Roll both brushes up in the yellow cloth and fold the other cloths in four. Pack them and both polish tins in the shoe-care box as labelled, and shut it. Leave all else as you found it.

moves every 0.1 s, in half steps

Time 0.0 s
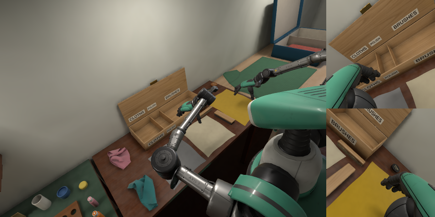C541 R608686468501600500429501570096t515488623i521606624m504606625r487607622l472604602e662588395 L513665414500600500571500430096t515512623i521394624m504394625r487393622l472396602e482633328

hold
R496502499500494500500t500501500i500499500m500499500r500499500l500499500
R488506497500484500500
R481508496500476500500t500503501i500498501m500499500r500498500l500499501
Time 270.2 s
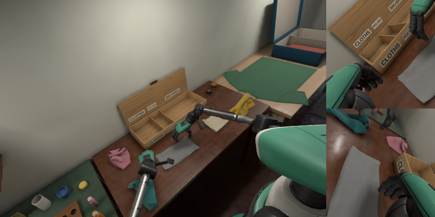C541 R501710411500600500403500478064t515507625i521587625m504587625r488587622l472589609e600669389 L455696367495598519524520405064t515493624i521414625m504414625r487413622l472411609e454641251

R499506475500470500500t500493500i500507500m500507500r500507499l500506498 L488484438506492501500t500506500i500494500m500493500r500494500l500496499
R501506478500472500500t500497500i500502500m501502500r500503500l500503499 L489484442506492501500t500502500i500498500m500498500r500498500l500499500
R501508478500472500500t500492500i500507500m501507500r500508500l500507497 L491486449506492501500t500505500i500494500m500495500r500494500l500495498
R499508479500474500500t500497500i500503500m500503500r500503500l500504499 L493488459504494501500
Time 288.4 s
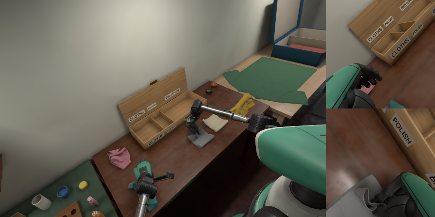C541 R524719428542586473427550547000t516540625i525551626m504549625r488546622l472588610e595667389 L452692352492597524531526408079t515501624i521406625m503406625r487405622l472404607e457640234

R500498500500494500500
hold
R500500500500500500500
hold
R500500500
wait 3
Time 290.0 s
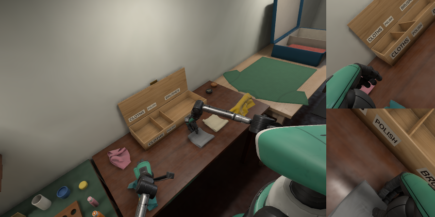C541 R522719430530591470436542564008t515536624i521559624m504559625r487558622l472561610e597669389 L452692352492597524531526408079t515501624i521406625m503406625r487405622l472404607e457640234

R492498506508514508500t500494500i500506500m500505500r500507500l500505499
R490500506508510508500t500496500i500502501
R488500508510508509500i500502501m500503500r500504500l500504500e512500503
R486500509512508509500t500497500i500502500m500502500l500502500e512500503
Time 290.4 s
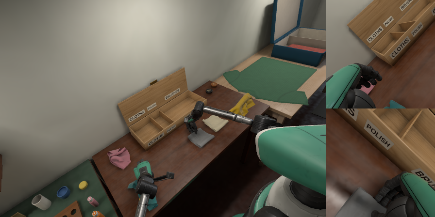C541 R520719431524593473438536570016t515531624i521563625m504562625r487563622l472565609e599670389 L452692352492597524531526408079t515501624i521406625m503406625r487405622l472404607e457640234

R485498511514508511500t500498500i500501500e513504499 Le500492500
R485498511514506511500t500498500i500502500m500502500r500502500l500502500
R488498509514504511500
R488498508514502511500t500497500i500503500m500503500r500503500l500503500
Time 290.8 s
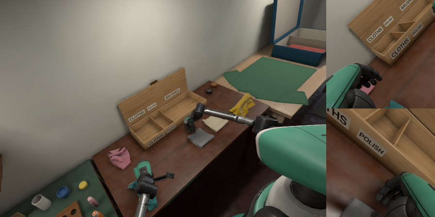C541 R516719434514597483439522576020t515529624i521565625m504565625r487565622l472567609e601671388 L452692352492597524531526408080t515501624i521406625m503406625r487405622l472404607e457639234

R490492506512500511500
R490480506512496511500t500497500i500503500m500503500r500503500l500503500
R493468505512494509500t500497500i500503500m500503500r500503500l501503500
R495460503512492509500t500497500i500503500m500503500r500503500l501503500
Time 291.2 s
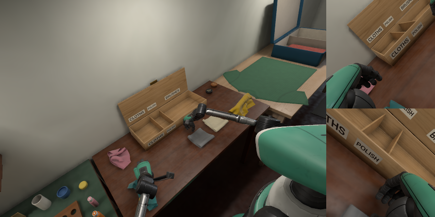C541 R514715435508599492436511576028t515526624i521568625m504568625r487569622l472571609e604672389 L452692352492597524531526408080t515501624i521406625m503406625r487405622l472404607e457639234

R496458501510490509500t500496500i500504500m500504500r500504500l500504500
R496460499510488510500
R499466494510488510500t500495500i500505500m500505500r500505500l500505500
R502472484510488510500t500497500i500502500m500503500r500503500l500503500
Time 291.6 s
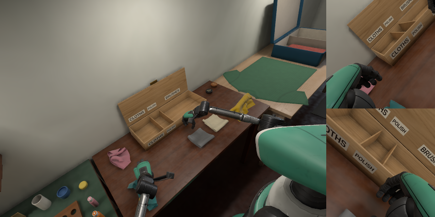C541 R513707435501600499429501571037t515521624i521573625m504573625r487574622l472576609e608671389 L452692352492597524531526408080t515501624i521406625m503406625r487405622l472404607e457639234

R504474472510486510500t500494500i500505500m500506500r500505500l500506500
R505474460510482510500t500497500i500502500m500502500r500502500l500502500
R507476450510480510500t500493500i500507500m500506500r500506500l500506500
R509478443509480512500t500497500i500502500m500502500r500502500l500502500
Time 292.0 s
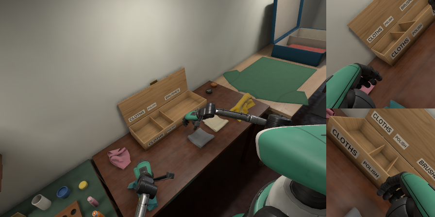C541 R514702427492600507421490561047t515516624i521578625m504578625r487578622l472581609e616672389 L452692352492597524531526408080t515501624i521406625m503406625r487405622l472404607e457639234

R510480437509480512500t500493500i500507500m500507500r500507500l500507500
R511480433508478512500t501498500i500502500m500502500r500502500l500502500
R512480429508478512500t501493500i500507500m500507500r500507500l500506500
R513482427505478513500t500498500i500501500m500501500r500502500l500501500e551494493
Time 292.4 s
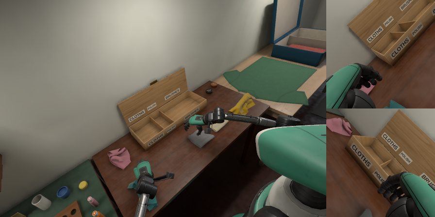C541 R516698413482598511415479548058t515510624i521584625m504584625r487584622l472587610e627673387 L452692352492597524531526408080t515501624i521406625m503406625r487405622l472404607e457639234

R514484429506478512500t500493500i500506500m500506500r500507500l501503500
R514484431504478511500t500498500i500501500m500501500r500502500
R510484437504480511500t500493500i500507500m500507500r500507500l500506498
R509486441504482511500t500499500i500502500m500502500r500501500l500502499
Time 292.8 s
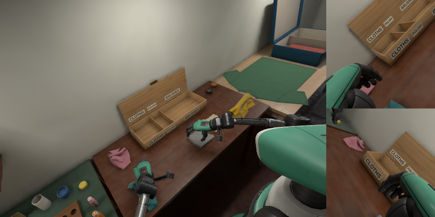C541 R518695399472596511411470534068t515505624i521588625m504588625r487590622l473590609e636672385 L452692352492597524531526408080t515501624i521406625m503406625r487405622l472404607e457639234

R509488451504484509500t500494500i500507500m500507500r500506500l500506498
R507490461503486507500t500495500i500505500r500505500
R503494476
R502496490500496502500l499503499
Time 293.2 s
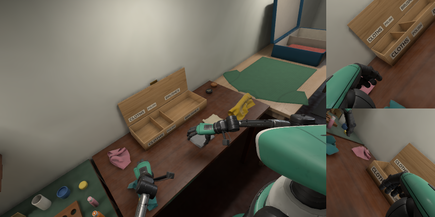C541 R519693392468594510410466527079t515500624i521594625m504594625r487595622l473594607e640671384 L452692352492597524531526408080t515501624i521406625m503406625r487405622l472404607e457639234

hold
hold
L494496490498496500500
L488494481494490499500
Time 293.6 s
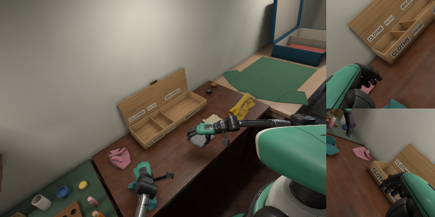C541 R519693392467594510410466526079t515499624i521594625m504594625r487595622l472595607e640671384 L451692351492597523533525409080t515501624i521406625m503406625r487405622l472404607e457639234

L482492471491486496500
L480492469489484495500
L477492466489480495500
L475492464487480495500
